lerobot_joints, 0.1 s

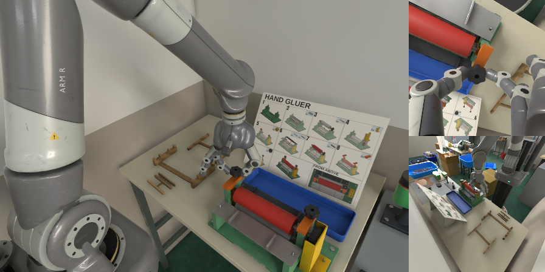R joints -7 15 -20 123 -5 50 -136, 478 -82 1030, 0 0 -100, -26 97 1, 28, tips 0 -27 175, 30 94 176, 0 25 177, -30 95 176. Torso joints 818. Base. Camera 16 -368 1518, 64 54 -55, 59 -80 -10
{"j1.pos": -6.9, "j2.pos": 14.9, "j3.pos": -20.0, "j4.pos": 123.4, "j5.pos": -5.5, "j6.pos": 50.1, "j7.pos": -136.3, "grip.pos": 18, "thumb_x.pos": 0.0, "thumb_y.pos": -26.6, "thumb_z.pos": 175.0, "index_x.pos": 30.3, "index_y.pos": 94.4, "index_z.pos": 176.5, "middle_x.pos": 0.0, "middle_y.pos": 24.5, "middle_z.pos": 177.3, "ring_x.pos": -30.3, "ring_y.pos": 94.6, "ring_z.pos": 176.4, "t1.pos": 818.1, "forward.pos": 0.0, "left.pos": 0.0, "turn_left.pos": 0.0}

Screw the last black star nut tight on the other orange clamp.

{"j1.pos": -9.9, "j2.pos": 15.2, "j3.pos": -23.4, "j4.pos": 123.5, "j5.pos": -3.9, "j6.pos": 50.0, "j7.pos": -115.7, "grip.pos": 8, "thumb_x.pos": 0.0, "thumb_y.pos": -6.1, "thumb_z.pos": 168.0, "index_x.pos": 30.3, "index_y.pos": 95.0, "index_z.pos": 176.1, "middle_x.pos": 0.0, "middle_y.pos": -9.0, "middle_z.pos": 162.8, "ring_x.pos": -30.3, "ring_y.pos": 95.2, "ring_z.pos": 176.3, "t1.pos": 818.0, "forward.pos": 0.0, "left.pos": 0.0, "turn_left.pos": 0.0}
